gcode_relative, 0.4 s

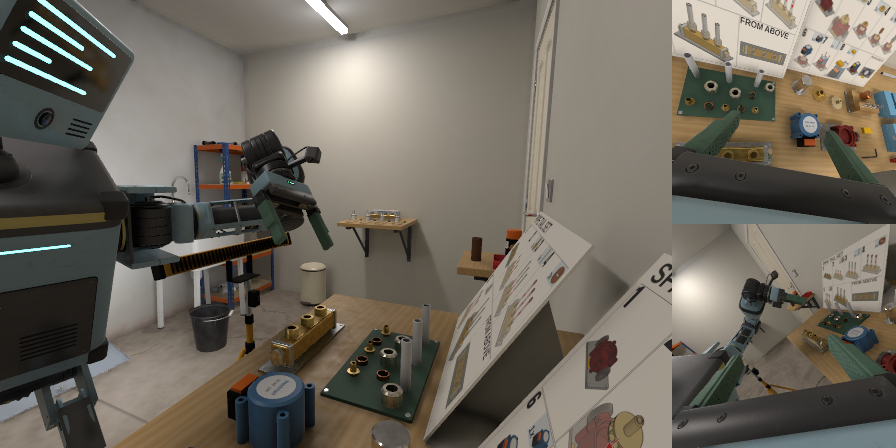R 425 -42 277, 0 100 -7, 92 -3 -39, 110. L 498 339 229, 67 -13 -73, 7 -97 23, 110. Camera 901 -47 324, -65 75 -13, 76 65 0

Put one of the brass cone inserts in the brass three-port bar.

T2 G91 G1 X4.8 Y-3.7 Z-23.0 A3.9 B1.5 C2.4 S110.0
